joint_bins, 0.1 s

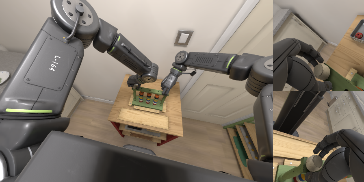R joints 99 23 -122 73 144 -80 -118, 485 -102 1006, -1 1 -100, -87 49 2, 36, tips 13 15 105, 20 63 105, 5 64 105, -8 34 55, -18 32 50. L joints 115 6 -136 103 92 -78 155, 487 103 1007, 0 0 -100, -37 -93 0, 36, tips 13 -15 104, 20 -64 105, 5 -63 105, -8 -34 55, -18 -33 50. Torso joints 807. Base. Head 12 54. Camera 127 13 1467, 57 12 -81, 21 -98 0

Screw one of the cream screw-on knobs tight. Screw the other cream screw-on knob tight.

129 127 126 128 130 129 127 115 128 128 128 128 128 128 128 128 128 128 128 128 128 128 128 129 127 127 128 129 129 128 115 128 128 128 128 128 128 128 128 128 128 128 128 128 128 128 128 128 128 128 128 128
